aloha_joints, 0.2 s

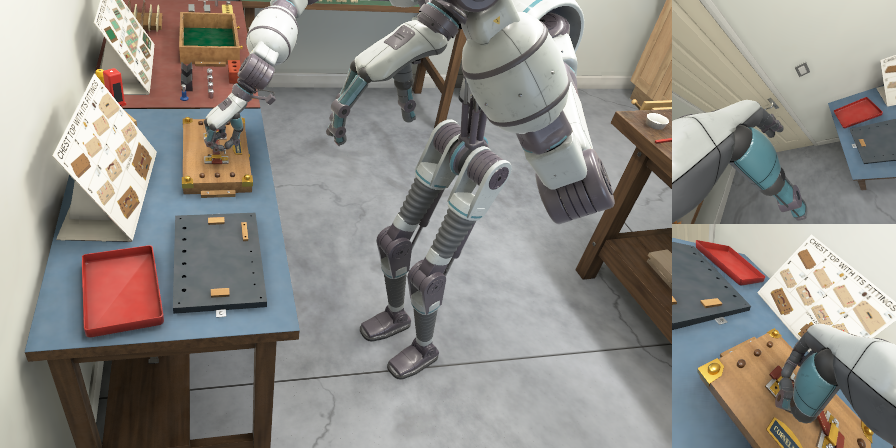R joints 60 69 -77 115 33 -52 63, 601 -336 882, 0 1 -100, 100 1 0, 0, tips 24 46 133, 27 68 136, 9 55 79. L joints 79 55 -22 103 64 -109 25, 646 427 1414, 0 0 -100, -100 0 0, 119, tips 21 14 152, 30 -130 154, 6 -130 154. Torso joints 554. Base. Camera 1180 1109 1906, -45 -63 -64, -86 51 10
[1.371, 0.966, -0.382, 1.805, 1.112, -1.904, 0.433, 1.00, 0.021, 0.014, 0.152, 0.030, -0.130, 0.154, 0.006, -0.130, 0.154, 1.046, 1.206, -1.341, 2.001, 0.572, -0.899, 1.100, 0.00, 0.024, 0.046, 0.133, 0.027, 0.068, 0.136, 0.009, 0.055, 0.079, 0.554, 0.000, 0.000, 0.000]

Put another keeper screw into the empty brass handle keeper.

[1.371, 0.967, -0.382, 1.805, 1.112, -1.904, 0.432, 1.00, 0.021, 0.014, 0.152, 0.030, -0.130, 0.154, 0.006, -0.130, 0.154, 1.030, 1.201, -1.342, 1.988, 0.553, -0.885, 1.108, 0.00, 0.025, 0.051, 0.130, 0.028, 0.063, 0.133, 0.009, 0.055, 0.079, 0.554, 0.000, 0.000, 0.000]
